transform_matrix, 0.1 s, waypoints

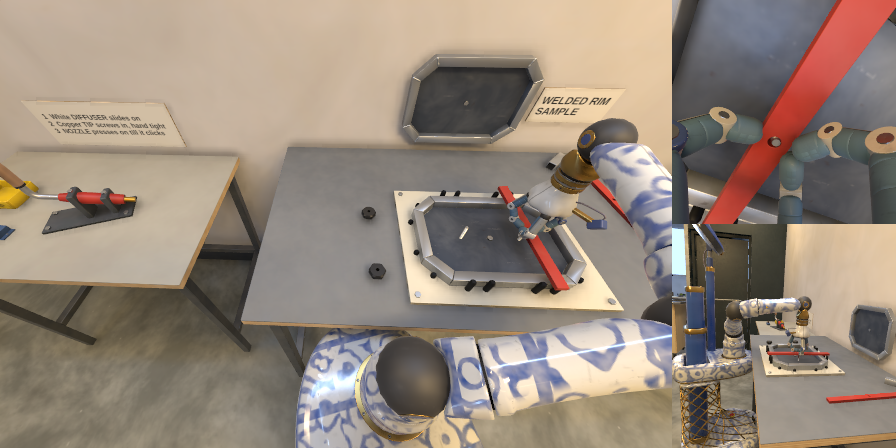R 293 -418 53, -1 4 -100, 26 96 3, 19, tips 0 -25 134, 8 11 129, -8 11 129. Base. Camera 15 132 561, 62 -15 -77, -24 -97 0
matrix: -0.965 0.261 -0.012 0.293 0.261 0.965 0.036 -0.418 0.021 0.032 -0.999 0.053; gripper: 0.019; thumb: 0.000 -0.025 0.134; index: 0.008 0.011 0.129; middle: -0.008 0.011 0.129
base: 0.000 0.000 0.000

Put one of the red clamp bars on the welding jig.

matrix: -0.965 0.262 -0.011 0.293 0.262 0.965 0.034 -0.418 0.020 0.030 -0.999 0.049; gripper: 0.004; thumb: 0.000 -0.008 0.123; index: 0.004 -0.001 0.121; middle: -0.004 -0.001 0.122
